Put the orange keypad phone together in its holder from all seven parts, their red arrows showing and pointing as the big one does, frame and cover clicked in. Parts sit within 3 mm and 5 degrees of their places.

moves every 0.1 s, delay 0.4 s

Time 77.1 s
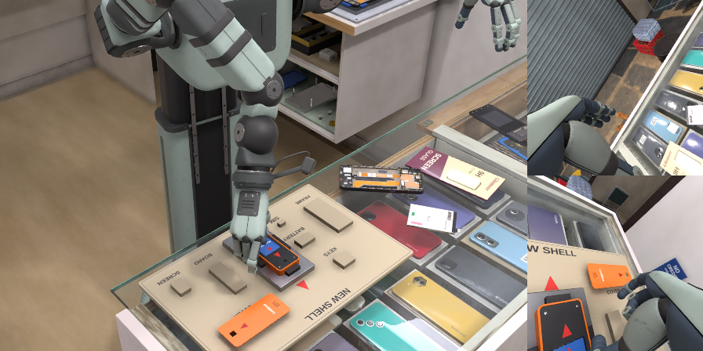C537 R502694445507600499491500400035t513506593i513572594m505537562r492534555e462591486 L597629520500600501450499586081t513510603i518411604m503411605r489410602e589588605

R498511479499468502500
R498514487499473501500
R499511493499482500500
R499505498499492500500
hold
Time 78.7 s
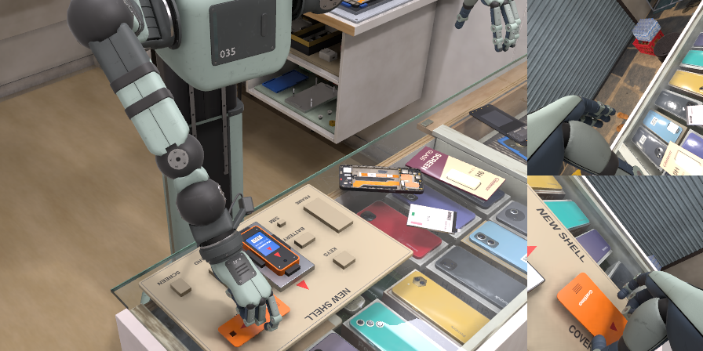C537 R500700423500600500567500426035t513506593i513572594m505537562r492534555e446602476 L597629520500600501450499586081t513510603i518411604m503411605r489410602e589588605

R498509502
R499506501
R499503500
hold
hold
Rt500501499i500498498
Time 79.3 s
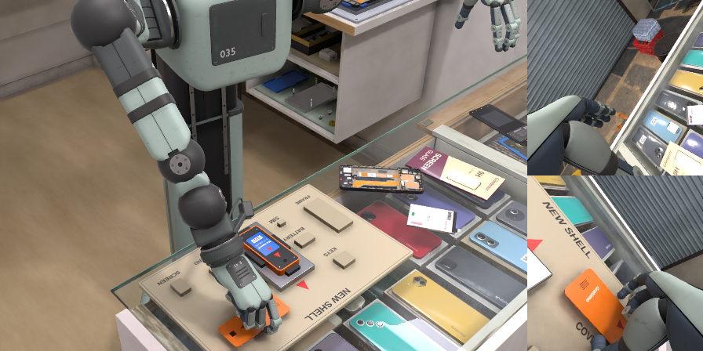C537 R500703424499600499568500426035t513506593i513572594m505537562r492534555e447603475 L597629520500600501450499586081t513510603i518411604m503411605r489410602e589588605

Rt500505497i500495497
hold
Rt500505498i500496499
Rt501503499i501495500
Rt500502500i500499500
Rt500504499i500497499m500500499r500500499
Rm500500497r500500497
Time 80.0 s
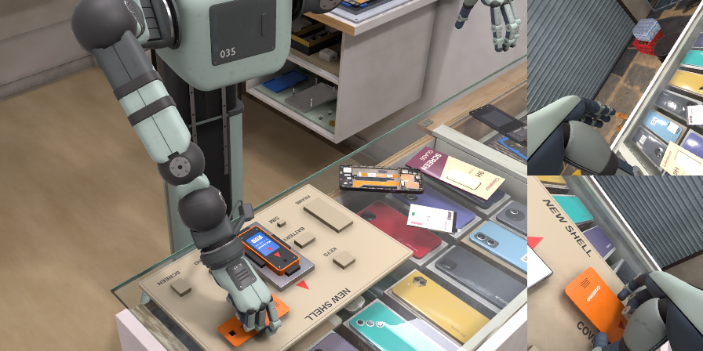C537 R500704424499600499568500426029t513511591i513568591m505537562r492534555e447604475 L597629520500600501450499586081t513510603i518411604m503411605r489410602e589588605

Rt500505499i500496499
R500498501m500500497
R500495501m500500497r500500498
R500491501r500500498
R499489501t500503500m500500497r500500498
R499492501
hold
